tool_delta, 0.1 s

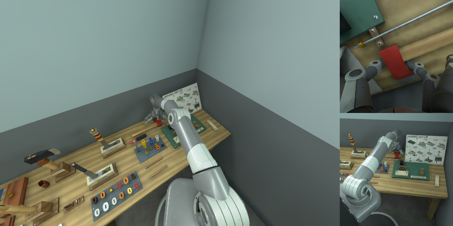R -122 891 719, -3 100 0, -99 -3 -11, 54, tips 0 -40 176, 30 124 157, 0 37 178, -30 125 157. Base. Camera 917, 0 73 68, 100 0 0

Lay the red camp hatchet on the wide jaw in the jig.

R500500500500500500493t500502500i500500500m500496500 B500500500
